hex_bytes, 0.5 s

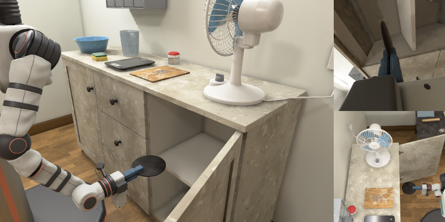R -102 561 708, 75 0 66, 0 100 0, 4. Camera 1096, 0 41 91, 100 0 0

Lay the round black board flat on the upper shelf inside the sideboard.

805A2F7FD800800800FFF
